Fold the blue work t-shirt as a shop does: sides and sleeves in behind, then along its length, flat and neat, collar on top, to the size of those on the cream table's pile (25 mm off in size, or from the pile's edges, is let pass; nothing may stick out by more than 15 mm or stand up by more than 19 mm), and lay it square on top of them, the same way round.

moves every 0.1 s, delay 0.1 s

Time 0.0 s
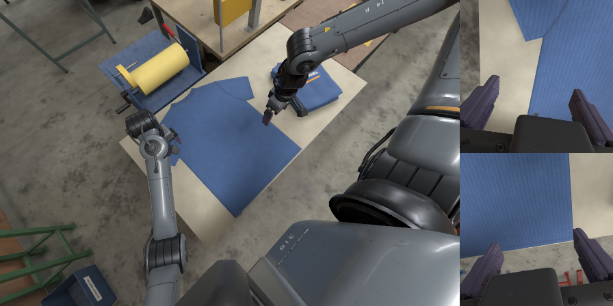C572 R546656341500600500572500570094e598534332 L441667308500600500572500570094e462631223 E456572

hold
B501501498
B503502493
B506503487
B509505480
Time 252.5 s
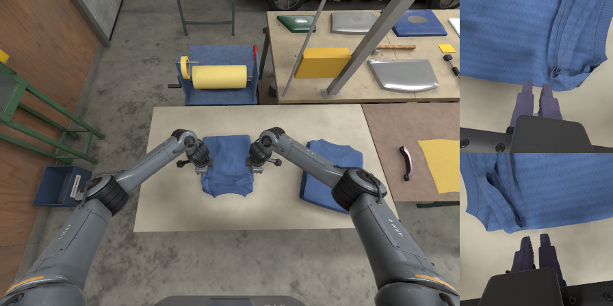C569 R530712312500600500498500600012e585618269 L472712311500600500501500400012e417621266 E500569

R492506505498500500500 L503507505498500500500
R490509505497500500500 L504510505497500500500
R490511506497500500500 L504512505497500500500
R491512506497500500500 L503513504497500500500
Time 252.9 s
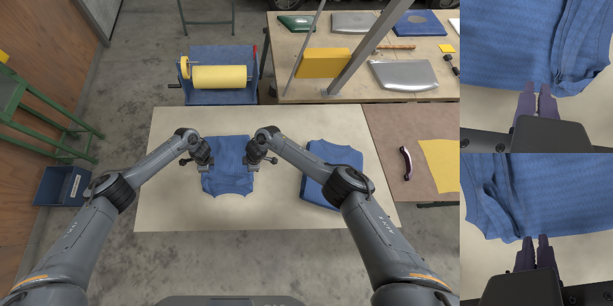C569 R527716314500600496498504600008e579618271 L473716313500600496501496400008e422621267 E500569

R492514504497500500500 L503514503497500500500
R493515503498500499500 L502514503497500500500
R496515501498500499500 L502515501497500500500
R498516501498500500500 L501516500498500500500
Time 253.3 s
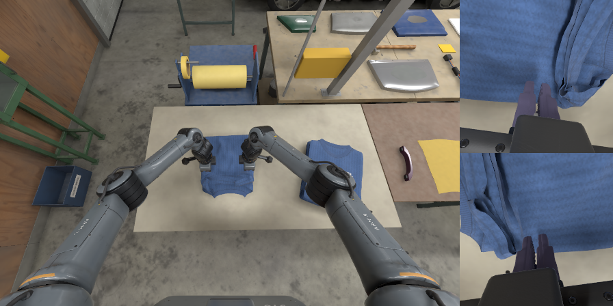C569 R523722315500600492498508600008e568618273 L474722314500600491501491400008e430621269 E500569

R499517500 L501516499
R499516499499500500500 L500515499
R500513499 L499512499
R501509500 L500508500
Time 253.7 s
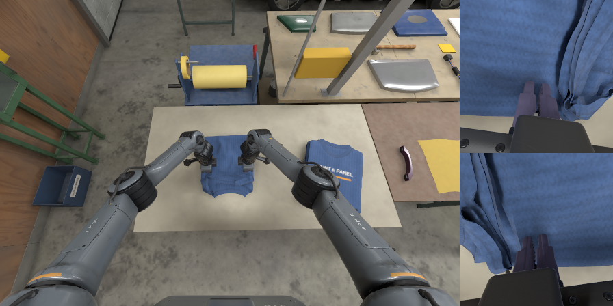C569 R523729315500599489498511599008e558619272 L474729314500599489502489401008e437622270 E500569

L500504500
R500501500
hold
hold
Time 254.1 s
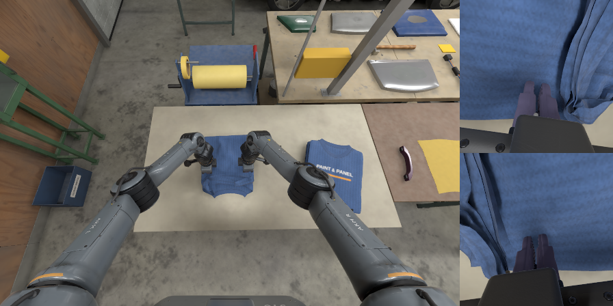C569 R523731315500599489498511599008e555619272 L474731314500599490501490401008e438622269 E500569

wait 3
R500501500 L500501500
R500502500501500500507 L501502500500500500507
R500501498 L501502499
R500501496501500500514 L500501497501499500514
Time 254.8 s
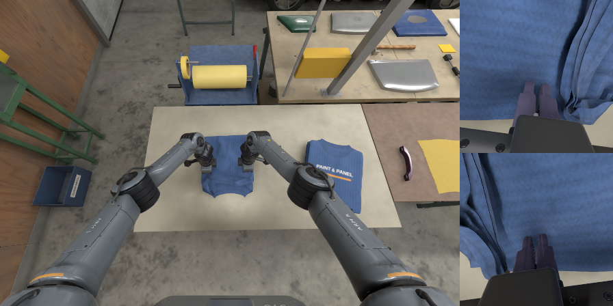C569 R523731315500600490498510599008e555619272 L474731314500599490501490401008e439622269 E500569

R500500496 L500500496
R500500495501500500521 L500500495501500500508
R500500496 L501500496
R501501495501500500507 L500501496501500500507
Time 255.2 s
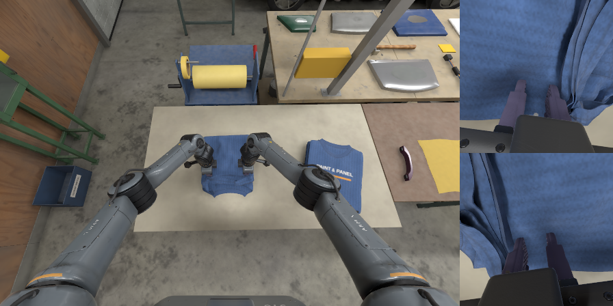C569 R523731314500600492498508600029e560620271 L475731312500600491502491400029e436623268 E500569

R500500496 L500501495
R500500496500500500508 L500500495501500500507
R500500496 L500500496
R500501495501500501507 L499501496500500500507
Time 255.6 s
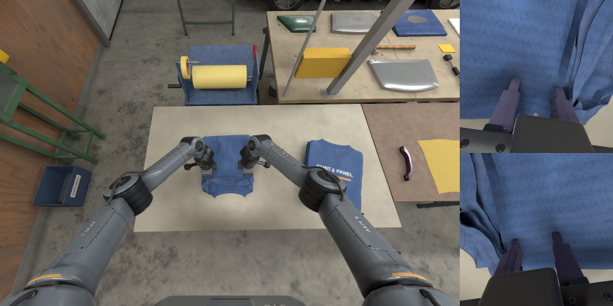C569 R523731312501600493498507600043e564622270 L475731310500600493502493400042e432624267 E500569

R500501495 L500501496
R501501495500500500508 L500500496500500500508
R500500496 L500500495
R500500496500500500507 L500501495501500500507
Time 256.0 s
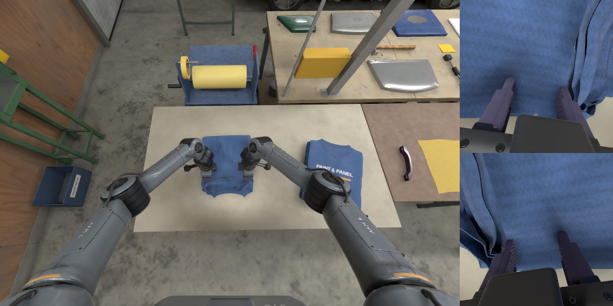C569 R523731310500600494498506600057e567623269 L475731309500600493502493400057e431625266 E500569

R500501495 L500501496
R500501495501500500507 L500500496500500500507
R500500496 L500500496500500500500
R500500496500500500507 L500501496500500500508
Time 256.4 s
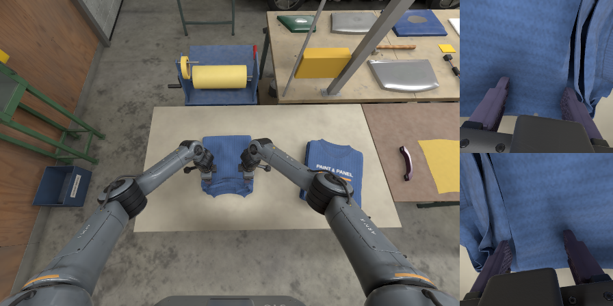C569 R523731309500600494498506600071e569623268 L475731307500600494502494400070e429626265 E500569

R500501496500500500500 L500501495500500500500
R500501496501500500507 L500500496501500500507
R500501495 L500501495
R500500495500500500507 L500501495500500500507
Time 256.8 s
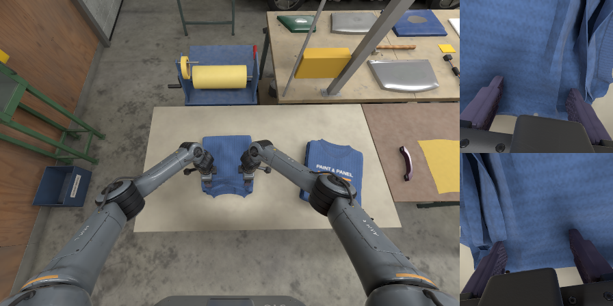C569 R523731307500600496498504600085e571624267 L475731305500600495502495400085e427627263 E500569

R500500496 L500500496500500500500
R500501496 L500500497
L500501497
L500501498
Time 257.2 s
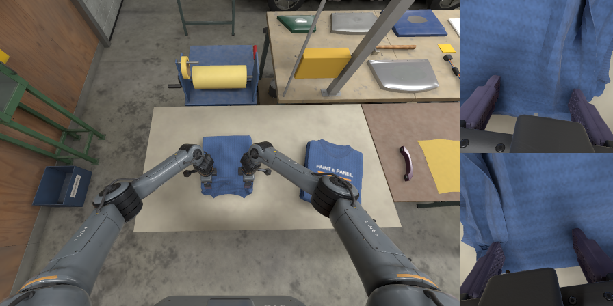C569 R523731305500600496498504600092e573625266 L475731304500600496502496400092e425627262 E500569

hold
hold
R501497499 L500497499500500500500
R501493500 L500493500
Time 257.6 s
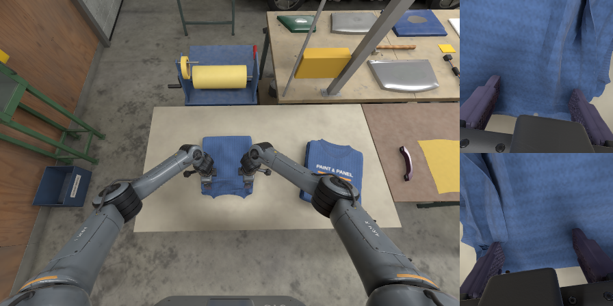C569 R523731305500600496498504600092e573625266 L475731303500600496502496400092e425627262 E500569

R500489501 L500489501
R499485501 L500485502
R499484502 L501483503
R500485502499500500460 L501484503499500500460
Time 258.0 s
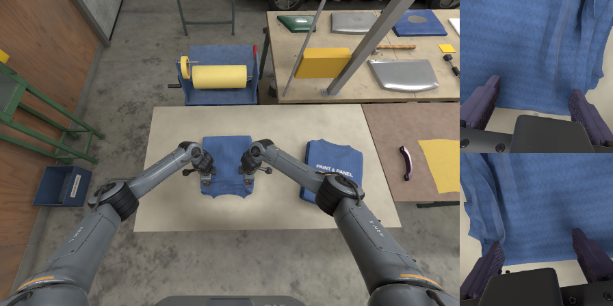C569 R523725305500600496498504600092e576624267 L475725304500600496502496400092e423626263 E500569

R499485504499499500460 L502485505499500500460
R497485506499500500460 L503486507499500500460
R496485508499500500460 L505486508499501500500
R496487508499500500460 L505487509499500500460
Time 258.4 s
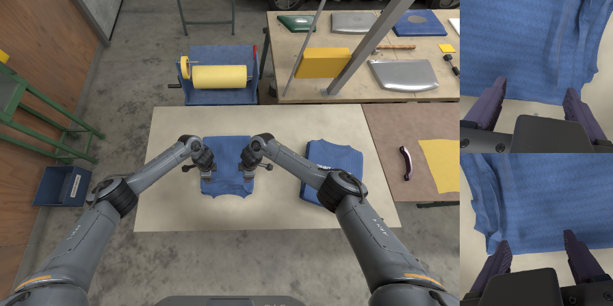C569 R522718307500600494498506600063e576621269 L476718306500600495502495400069e423624265 E500569

R497490507499500499460 L504491508499500500460
R498494505499500499460 L503494505499500500460
R499497502499500500460 L502497502499500500460
R500500501500500500460 L501500501500500500469
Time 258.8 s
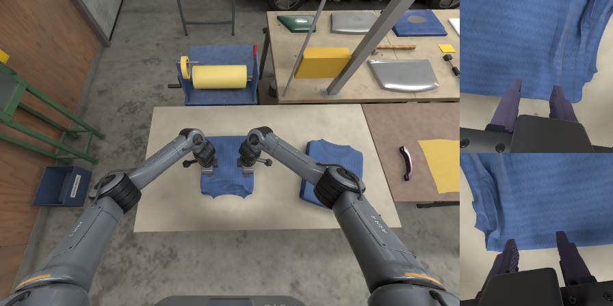C569 R521715310501600493498507600052e574619271 L477715309500600493502493400032e425622267 E500569

R500500500500500500461
hold
R500500500
hold
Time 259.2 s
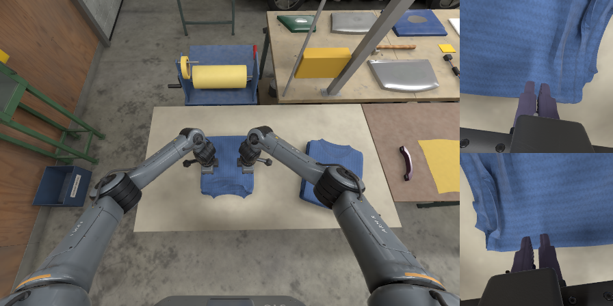C569 R521715310500600493498507600011e574619272 L477715310500600493502493400007e426622268 E500569

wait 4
L500499500
hold
hold
hold
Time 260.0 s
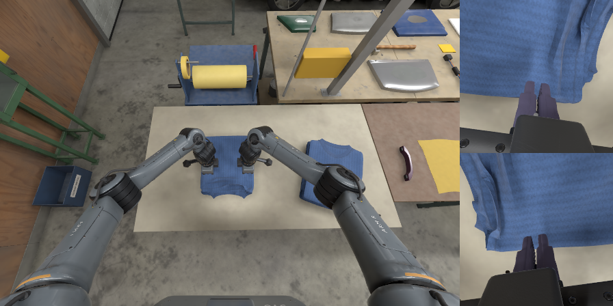C569 R521715310500600493498507600008e574619271 L478715310500600493502493400007e426622268 E500569

R496501500 L499502500500500500533
R491502501 L496504499
R485504501 L493506497501500500500
R481507501 L492508496502500500500
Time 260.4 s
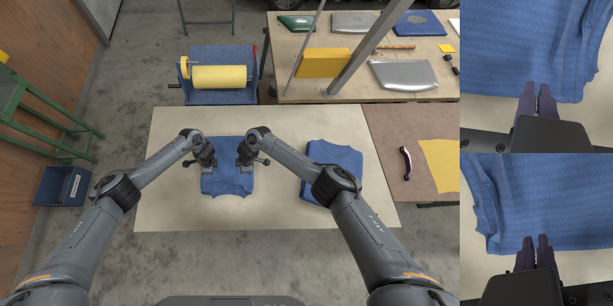C569 R519715311500600493498507600008e572619272 L476716309500600494502494400007e425622267 E500569

R480509500 L491511496502500500500
R481510500 L492512497502500500500
R485512501 L493513498503500500500
R487513501 L494513497503500500500
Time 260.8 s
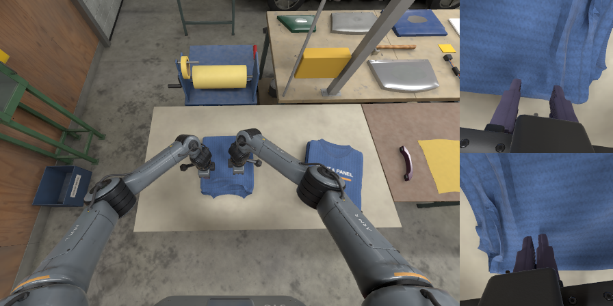C569 R510720311500600493498507600008e562619272 L473721308500600497502497400040e422624265 E500569

R491514500 L496513497
R494515499 L497514498501500500500
R497516500 L498515498
R498517500 L498514498
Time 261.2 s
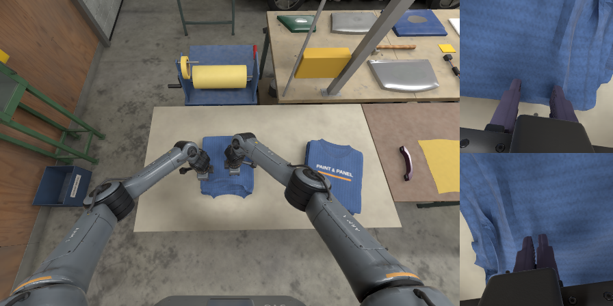C569 R507726311500600493498507600008e553620271 L471727307500600499502499400040e420626262 E500569

R498514499 L499511499
R499509499 L500507500
R500504500501500500500 L501504500
R501501500501500500507
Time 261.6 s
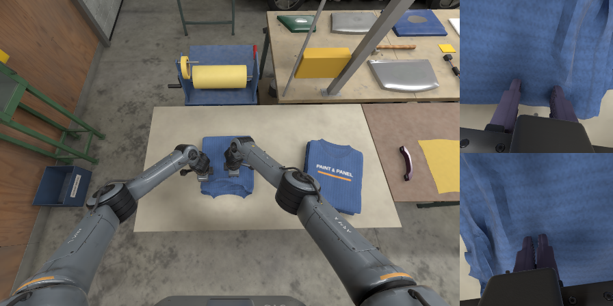C569 R506731310500600493498507600008e546620269 L471731306500600499502499400040e422627262 E500569

R501501499
R500501497501500500515
R499500496502500500500
R501501496502500500507
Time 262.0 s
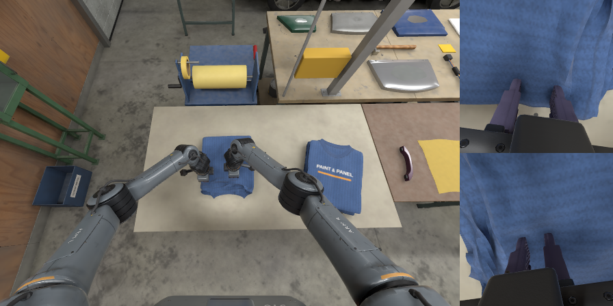C569 R506731310500600495498505600022e549621269 L471731306500600499502499400040e422627261 E500569

R500501495502500501500
R500501495502500501507
R501501495501500500500
R500500496500500500508
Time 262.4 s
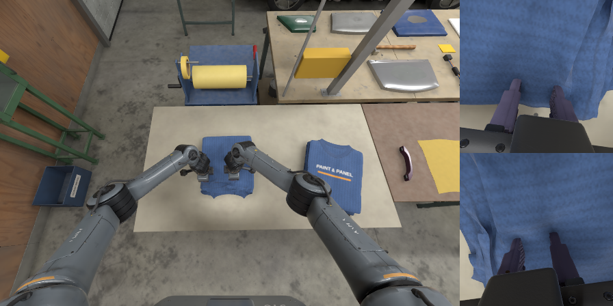C569 R506731308500600498498502600036e555623268 L471731306500600499502499400040e422627261 E500569

R500500495500500500500
R501501495501500500507
R500501495
R500501496500500500507
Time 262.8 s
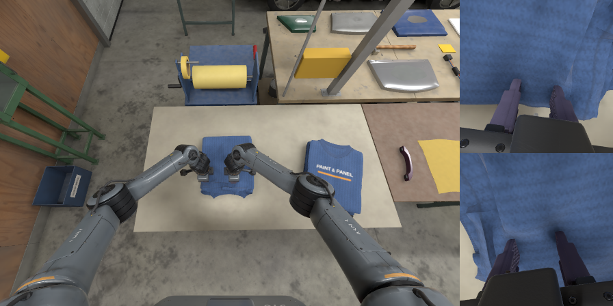C569 R506731306500600499498501600050e557624267 L471731306500600499502499400040e422627261 E500569

R500501496
R500500496500500500507
R500500495
R501501496500500500507
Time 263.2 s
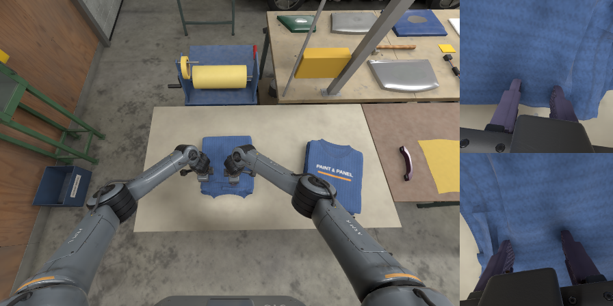C569 R506731304500600499498501600064e559625267 L471731306500600499502499400040e422627261 E500569

R501501496
R500500496501500500507
R500500495
R500501495500500500507
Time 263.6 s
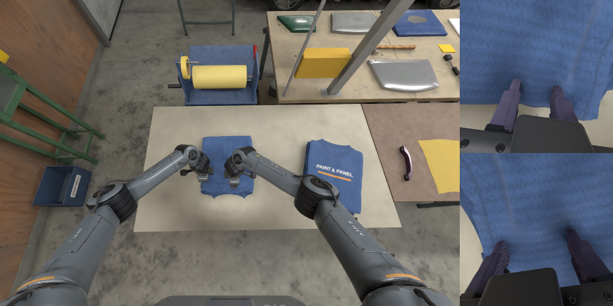C569 R506731303500600500498500600078e561626266 L471731306500600499502499400040e422627261 E500569

R500501496500500500500
R500501496500500500507
R500501495500500500500
R500500496
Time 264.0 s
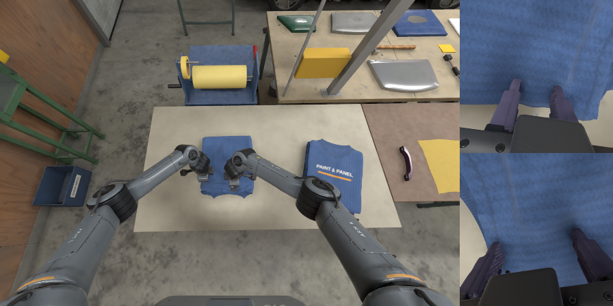C569 R506732301500600500498500600092e562627265 L471731306500600499502499400040e422627261 E500569

hold
R500501499500500500500
hold
hold
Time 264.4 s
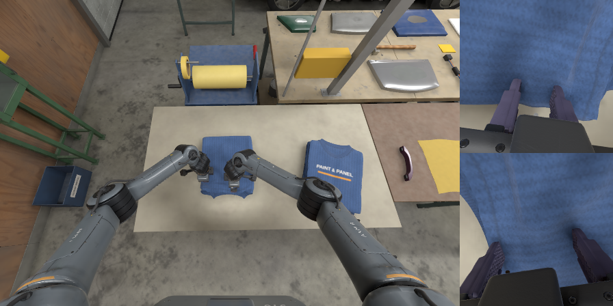C569 R506732300500600501498499600092e563627265 L471731306500600499502499400040e422627261 E500569

R501497499
R501493499
R501489500e504495505
R501486501499500500490
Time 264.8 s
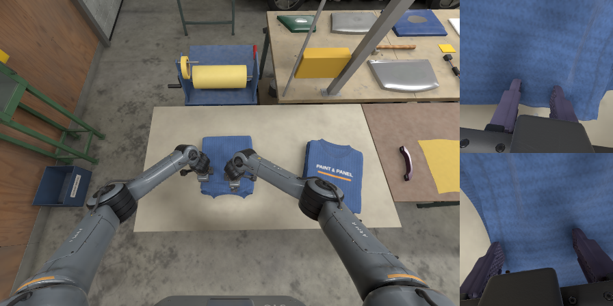C569 R507730300500600501498499600092e564627265 L471731306500600499502499400040e422627261 E500569

R503488502499500500460
R506491503499501500460
R511493504499500500460
R516495507500500500462
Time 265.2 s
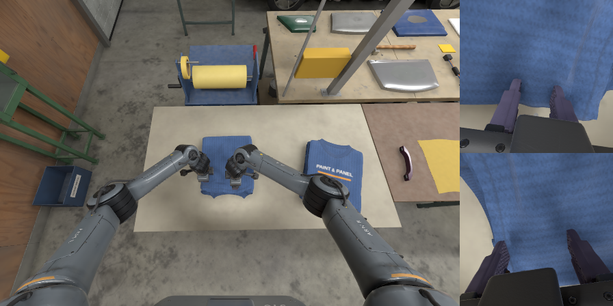C569 R508725301500600500499500600071e567625267 L471731306500600499502499400040e422627261 E500569

R521497508
R522498508
R521500508
R520503508
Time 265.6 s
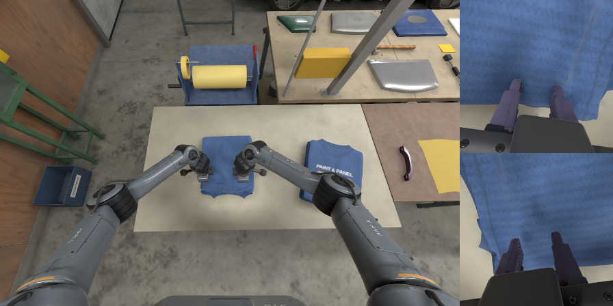C569 R518724304500600500499500600040e574624267 L471731306500600499502499400040e422627261 E500569

R517507506
R514510504
R507512502
R502513501
